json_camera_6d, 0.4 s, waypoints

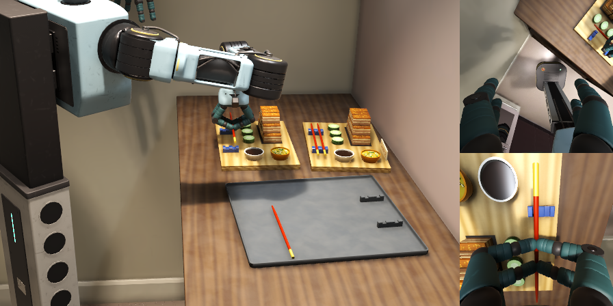R 8 -62 1860, -2 91 42, -100 1 -6, 0, tips 19 -6 108, 19 7 108, -19 7 108, -19 -6 108. L -273 -402 1911, -2 91 42, 65 33 -69, 112, tips 19 66 131, 19 -66 131, -19 -66 131, -19 66 131. Base. Camera 789, 2 -90 -43
{"right": {"position": [0.008, -0.062, 1.860], "rotation": [0.063, 0.418, -0.906, -0.998, 0.010, -0.065], "gripper": 0.000, "thumb": [0.019, -0.006, 0.108], "index": [0.019, 0.007, 0.108], "middle": [-0.019, 0.007, 0.108], "ring": [-0.019, -0.006, 0.108]}, "left": {"position": [-0.273, -0.402, 1.911], "rotation": [0.762, -0.263, 0.591, 0.647, 0.334, -0.686], "gripper": 0.112, "thumb": [0.019, 0.066, 0.131], "index": [0.019, -0.066, 0.131], "middle": [-0.019, -0.066, 0.131], "ring": [-0.019, 0.066, 0.131]}, "base": [0.000, 0.000, 0.000]}

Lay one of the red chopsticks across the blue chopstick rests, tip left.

{"right": {"position": [0.007, -0.061, 1.863], "rotation": [0.080, 0.425, -0.902, -0.997, 0.018, -0.079], "gripper": 0.000, "thumb": [0.019, 0.001, 0.102], "index": [0.019, -0.004, 0.099], "middle": [-0.019, -0.004, 0.099], "ring": [-0.019, 0.004, 0.100]}, "left": {"position": [-0.272, -0.402, 1.911], "rotation": [0.762, -0.264, 0.591, 0.647, 0.334, -0.686], "gripper": 0.112, "thumb": [0.019, 0.066, 0.131], "index": [0.019, -0.066, 0.131], "middle": [-0.019, -0.066, 0.131], "ring": [-0.019, 0.066, 0.131]}, "base": [0.000, 0.000, 0.000]}
